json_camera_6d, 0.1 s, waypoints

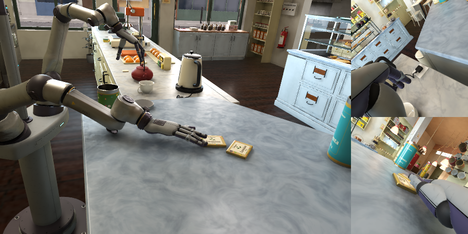R 15 119 933, 41 85 33, 86 -23 -46, 27, tips 61 114 82, 33 157 108, 6 160 121, -22 160 106. L -243 -313 1379, -6 90 43, -100 -5 -5, 106, tips 17 12 136, 28 -115 137, 5 -116 138, -18 -116 134. Camera 1473, 6 -90 -43
{"right": {"position": [0.015, 0.119, 0.933], "rotation": [0.314, -0.466, 0.827, 0.858, -0.233, -0.458], "gripper": 0.027, "thumb": [0.061, 0.114, 0.082], "index": [0.033, 0.157, 0.108], "middle": [0.006, 0.160, 0.121], "ring": [-0.022, 0.160, 0.106]}, "left": {"position": [-0.243, -0.313, 1.379], "rotation": [0.028, 0.435, -0.900, -0.998, -0.045, -0.053], "gripper": 0.106, "thumb": [0.017, 0.012, 0.136], "index": [0.028, -0.115, 0.137], "middle": [0.005, -0.116, 0.138], "ring": [-0.018, -0.116, 0.134]}}

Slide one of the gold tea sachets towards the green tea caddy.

{"right": {"position": [0.015, 0.128, 0.937], "rotation": [0.326, -0.473, 0.818, 0.860, -0.211, -0.465], "gripper": 0.027, "thumb": [0.061, 0.115, 0.082], "index": [0.033, 0.157, 0.108], "middle": [0.005, 0.160, 0.121], "ring": [-0.022, 0.161, 0.106]}, "left": {"position": [-0.243, -0.313, 1.379], "rotation": [0.025, 0.434, -0.900, -0.997, -0.049, -0.052], "gripper": 0.106, "thumb": [0.017, 0.011, 0.136], "index": [0.028, -0.114, 0.137], "middle": [0.005, -0.115, 0.138], "ring": [-0.018, -0.116, 0.134]}}
